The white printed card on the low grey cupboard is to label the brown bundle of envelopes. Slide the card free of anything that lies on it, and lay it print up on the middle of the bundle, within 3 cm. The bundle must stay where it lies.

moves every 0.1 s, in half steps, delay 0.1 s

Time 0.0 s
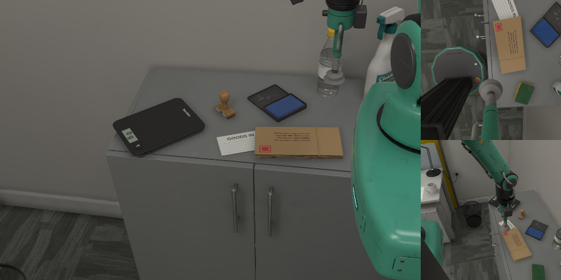C541 R554656480500600499518501598040e560523434

hold
R492502503
R483504507
R464512519
R445520530
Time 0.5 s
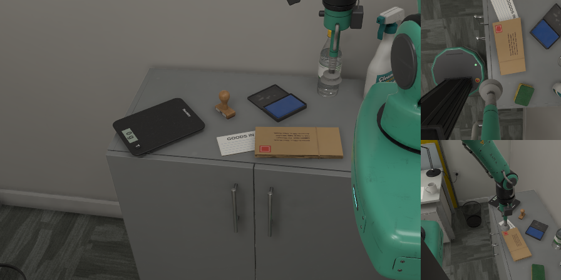C541 R552656482500600499518501598040e559524435

R428532541
R417538546
R413546547
R416550544
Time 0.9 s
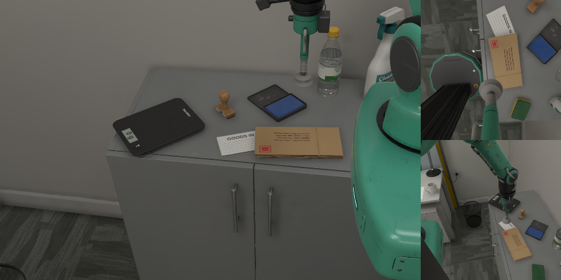C541 R537663491501600499518501598040e551532442

R419556545
R422558542
R427566539
R434574536
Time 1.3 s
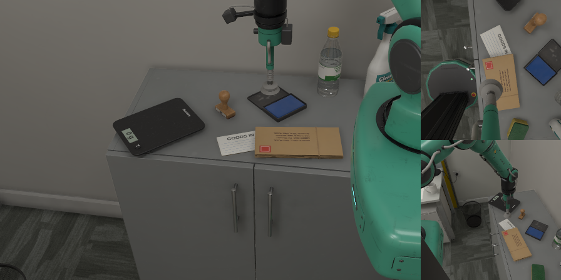C541 R518677501501600498518501598040e539550452

R442582533
R450588527
R458592521504500502500
R469594515
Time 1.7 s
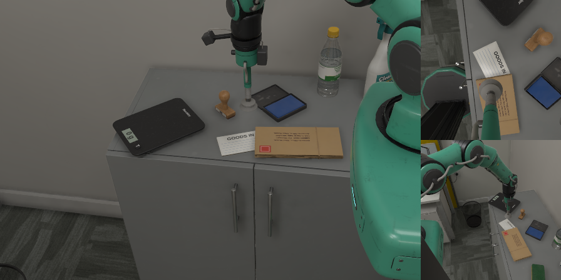C541 R507696507501600499518501598040e532572457

R480586510
R489572506
R497550502
R500532500
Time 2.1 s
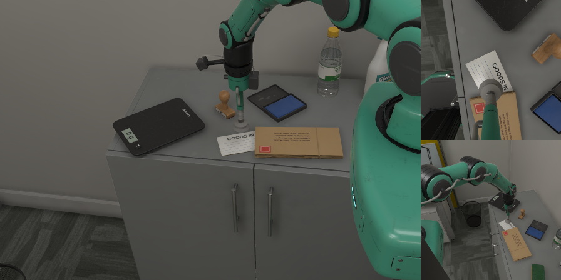C541 R504710509501600499518501598040e530586458

R502516499
hold
hold
R502498499
hold
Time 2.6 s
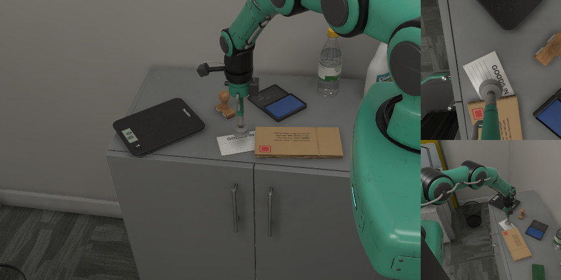C541 R504713509500600500518500598040e530590457

R502500499
R500506500
R500516500
R502526499
R502532499
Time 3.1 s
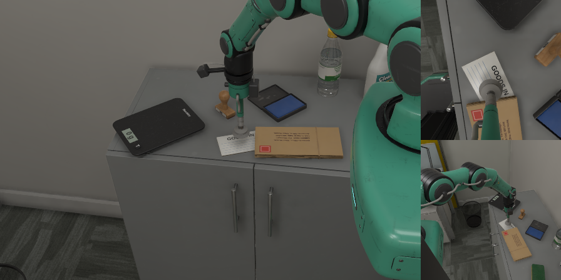C541 R504715510500600500518500598040e530593457

R502530499
R500524500
R500520500
R500518497501500502460
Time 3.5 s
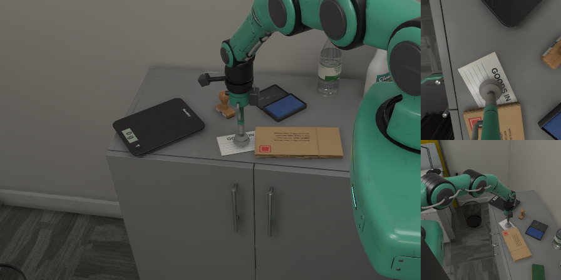C541 R504721510500600500518500598040e531600457

R500512497
R500508497
hold
hold
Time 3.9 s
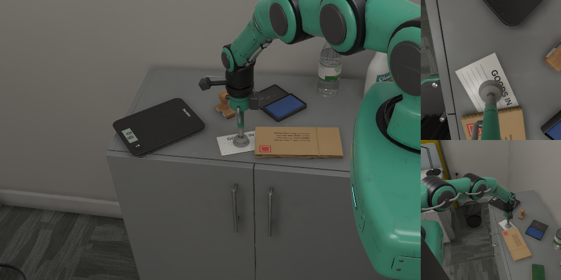C541 R504724510500600500518500598000e531603456

hold
hold
R500498497499500506500
R500490497498500511500
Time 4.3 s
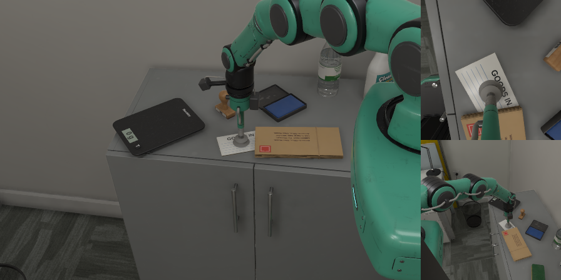C541 R504724510500600500518500598000e531603456

R502482499498500521500
R501476502500500527500
R502474503500500530500
R501478502500500530500
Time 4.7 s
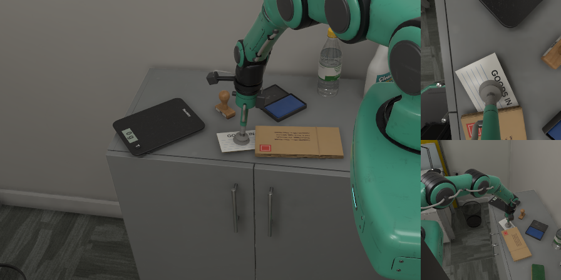C541 R504721509483599500517503598000e537594460

R496484501499500526500
R490488500499500518500
R481492501500500510500
R471496501
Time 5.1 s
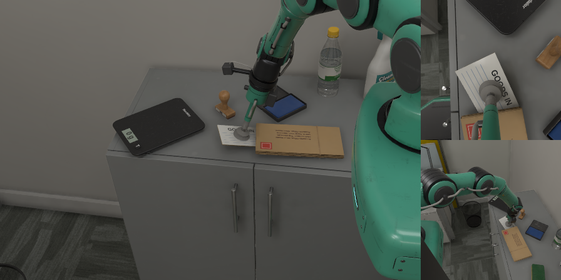C541 R503718510468595500517506598000e541593461

R464500502
R464500502498500501500
R467500502500502503500
R468498501
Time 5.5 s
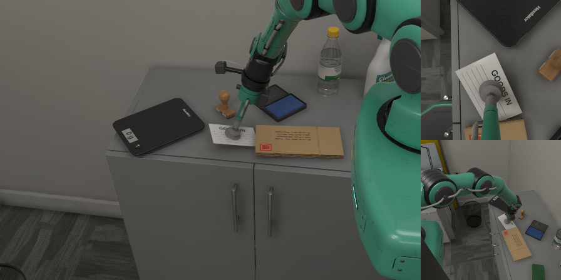C541 R497717510467594499517507598000e539595460

R476498501
R484498502
R490500500
hold
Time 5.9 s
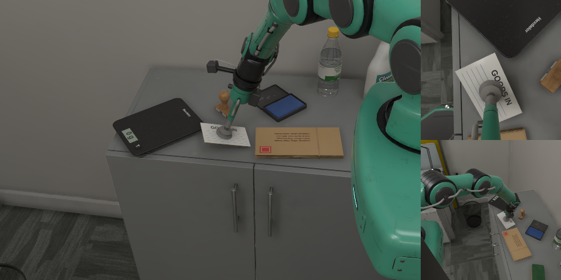C541 R492717511466594500518507598000e536596459

hold
hold
R504492499500502497500
R509484498500504493500
R525476497499508488500
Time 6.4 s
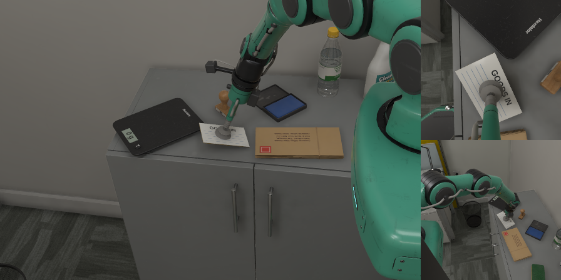C541 R492717511466594500518506598000e536596459

R545474494498510484500
R570474493497514480500
R586480492497516475500
R594490490497516475500
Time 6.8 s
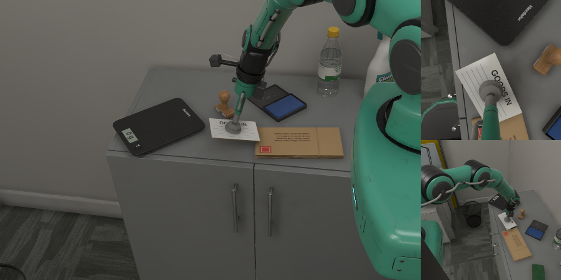C541 R503711509478598501527505596000e538584460

R594496490498516477500
R597504490497514480500
R596510492499512481500
R587518490498508487500
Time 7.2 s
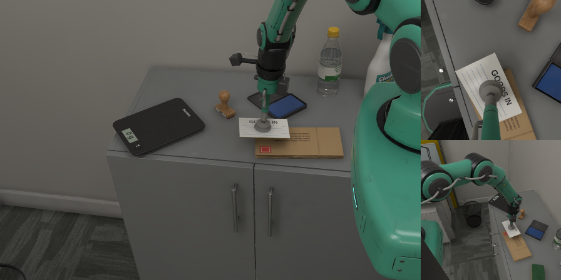C541 R521711508492600501537502593000e541580461

R576522491498506491500
R560528493
R542532496500500497500
R523528498
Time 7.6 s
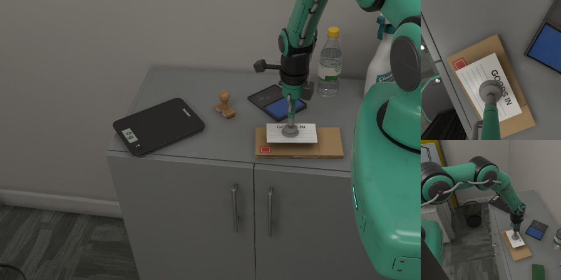C541 R537715506499600500542501591000e548581463

R509522498
R502516499
R500510500
R500506500
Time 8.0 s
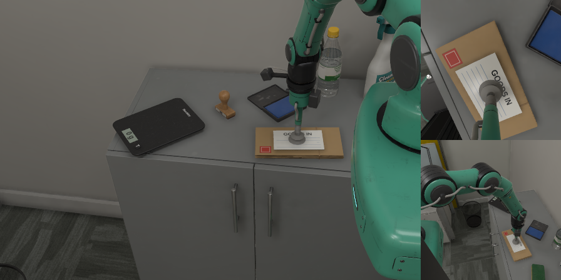C541 R540720506499600500541500591000e550586463

hold
hold
R500504500500500500530
hold
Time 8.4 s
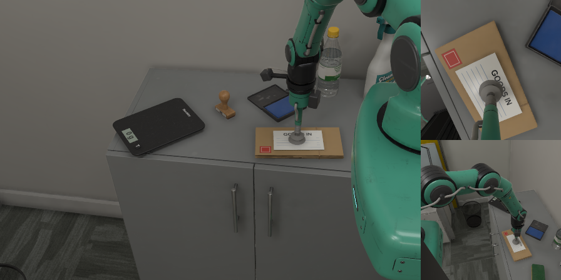C541 R540721506500600500541500591000e550586463

hold
hold
hold
hold
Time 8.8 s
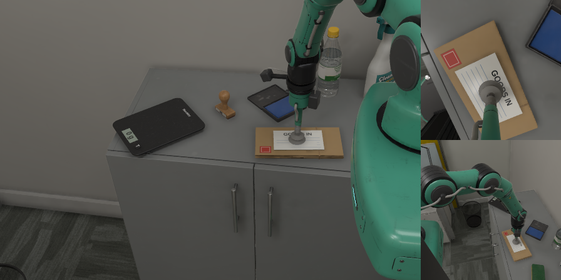C541 R540721506500600500541500591040e550586463

R500496497
R500490497
R500478497
R500462497
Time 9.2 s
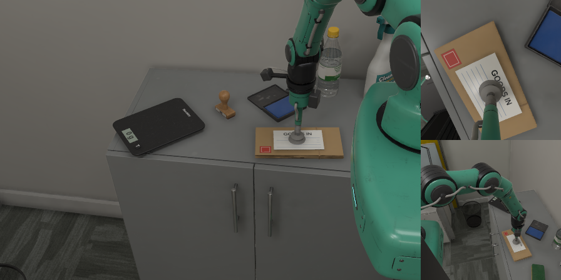C541 R540720506500600501541500591040e550585463

R498440501
R499426498
R499422498
R500428497
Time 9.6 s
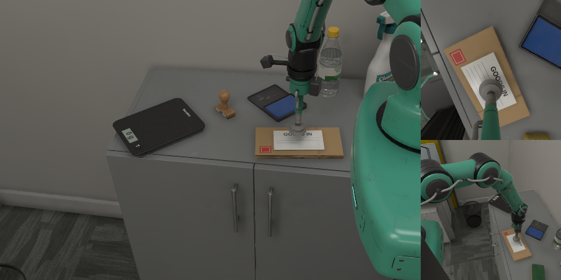C541 R540709506499600501541499591040e550575462

R500444497
R500460497
R500478500
hold
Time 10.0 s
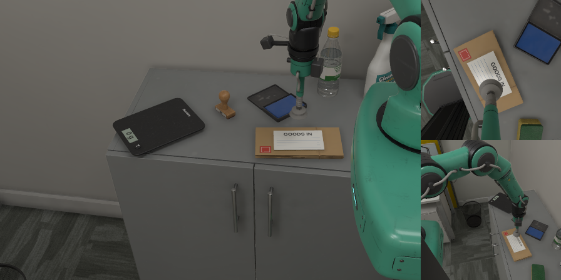C541 R540697506499600501541500591040e550564460

R500498500
hold
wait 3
R499498496
hold
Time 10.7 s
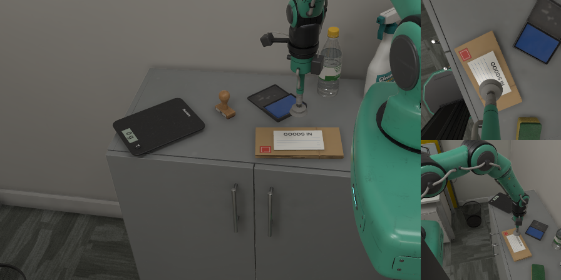C541 R540696506500600500541500591040e550563460

hold
hold
hold
hold
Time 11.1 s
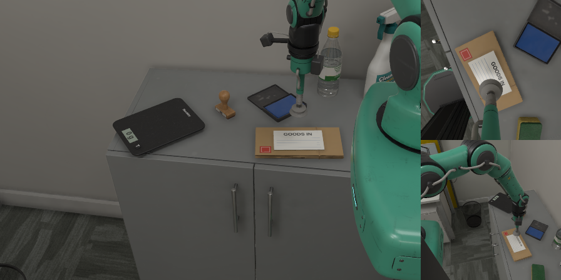C541 R540696506500600500541500591040e550563460

hold
hold
hold
hold
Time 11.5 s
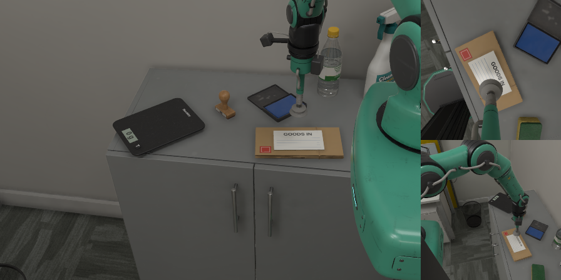C541 R540696506500600500541500591040e550563460

hold
hold
hold
hold
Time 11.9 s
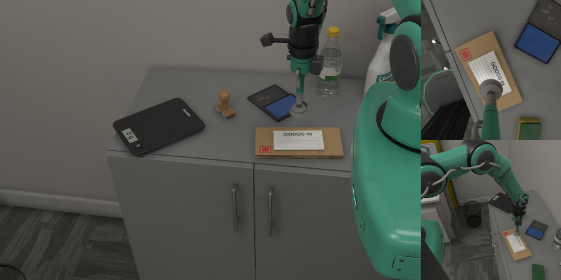C541 R540696506500600500541500591040e550563460

done
